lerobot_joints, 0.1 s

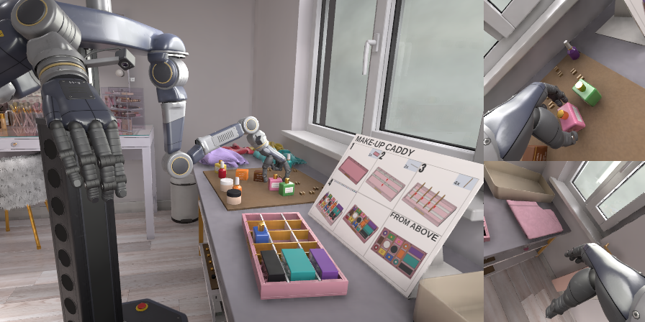R joints 81 68 -65 127 54 -100 48, 401 -331 1013, 0 0 -100, 94 -34 0, 96, tips 15 -12 123, 21 106 124, 4 106 125, -13 107 122, -28 104 102. L joints 16 7 37 104 8 -75 -20, 364 483 791, 0 0 -100, -82 -57 0, 59, tips 15 -10 124, 24 -84 126, 6 -84 126, -10 -40 66, -21 -39 60. Torso joints 558. Base. Camera 762 -610 1143, -43 87 -24, 89 45 2
{"right_j1.pos": 80.7, "right_j2.pos": 68.5, "right_j3.pos": -65.4, "right_j4.pos": 126.8, "right_j5.pos": 53.9, "right_j6.pos": -99.7, "right_j7.pos": 48.4, "right_grip.pos": 100, "right_thumb_x.pos": 15.0, "right_thumb_y.pos": -12.0, "right_thumb_z.pos": 123.1, "right_index_x.pos": 21.1, "right_index_y.pos": 105.6, "right_index_z.pos": 124.2, "right_middle_x.pos": 4.0, "right_middle_y.pos": 106.3, "right_middle_z.pos": 125.3, "right_ring_x.pos": -12.5, "right_ring_y.pos": 106.7, "right_ring_z.pos": 121.6, "right_little_x.pos": -28.1, "right_little_y.pos": 104.4, "right_little_z.pos": 102.2, "left_j1.pos": 16.4, "left_j2.pos": 7.4, "left_j3.pos": 37.5, "left_j4.pos": 103.9, "left_j5.pos": 8.0, "left_j6.pos": -75.0, "left_j7.pos": -20.1, "left_grip.pos": 62, "left_thumb_x.pos": 14.8, "left_thumb_y.pos": -9.7, "left_thumb_z.pos": 124.3, "left_index_x.pos": 23.7, "left_index_y.pos": -84.1, "left_index_z.pos": 125.6, "left_middle_x.pos": 6.3, "left_middle_y.pos": -83.8, "left_middle_z.pos": 125.5, "left_ring_x.pos": -9.7, "left_ring_y.pos": -40.4, "left_ring_z.pos": 66.2, "left_little_x.pos": -21.1, "left_little_y.pos": -38.9, "left_little_z.pos": 59.8, "t1.pos": 558.1, "forward.pos": 0.0, "left.pos": 0.0, "turn_left.pos": 0.0}

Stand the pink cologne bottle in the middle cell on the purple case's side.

{"right_j1.pos": 80.7, "right_j2.pos": 68.5, "right_j3.pos": -65.4, "right_j4.pos": 126.8, "right_j5.pos": 53.9, "right_j6.pos": -99.7, "right_j7.pos": 48.4, "right_grip.pos": 100, "right_thumb_x.pos": 14.9, "right_thumb_y.pos": -12.0, "right_thumb_z.pos": 123.1, "right_index_x.pos": 21.1, "right_index_y.pos": 105.6, "right_index_z.pos": 124.3, "right_middle_x.pos": 3.9, "right_middle_y.pos": 106.3, "right_middle_z.pos": 125.3, "right_ring_x.pos": -12.6, "right_ring_y.pos": 106.7, "right_ring_z.pos": 121.6, "right_little_x.pos": -28.2, "right_little_y.pos": 104.3, "right_little_z.pos": 102.2, "left_j1.pos": 16.3, "left_j2.pos": 7.3, "left_j3.pos": 37.5, "left_j4.pos": 103.9, "left_j5.pos": 8.0, "left_j6.pos": -74.9, "left_j7.pos": -20.1, "left_grip.pos": 59, "left_thumb_x.pos": 14.9, "left_thumb_y.pos": -12.5, "left_thumb_z.pos": 124.3, "left_index_x.pos": 23.7, "left_index_y.pos": -82.2, "left_index_z.pos": 125.6, "left_middle_x.pos": 6.3, "left_middle_y.pos": -81.4, "left_middle_z.pos": 125.6, "left_ring_x.pos": -9.8, "left_ring_y.pos": -40.4, "left_ring_z.pos": 66.2, "left_little_x.pos": -20.9, "left_little_y.pos": -38.9, "left_little_z.pos": 59.8, "t1.pos": 558.1, "forward.pos": -0.2, "left.pos": 0.0, "turn_left.pos": 0.0}
